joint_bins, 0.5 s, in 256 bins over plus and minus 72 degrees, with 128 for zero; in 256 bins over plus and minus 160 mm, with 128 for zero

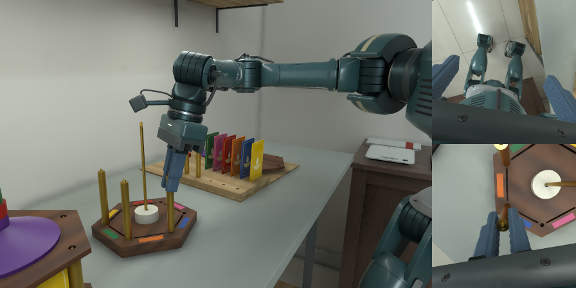R joints 87 49 -84 91 -101 83 43, 558 -263 125, 26 1 -97, -1 -100 -1, 13. L joints 154 11 -112 77 -29 101 -121, 351 26 451, 0 0 -100, 0 -100 0, 110. Torso joints 379. Base. Camera 750 254 345, -47 -84 -26, -87 49 1

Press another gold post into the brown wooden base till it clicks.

126 128 124 128 127 123 129 0 127 128 128 127 128 128 128 255 128 128 128 128
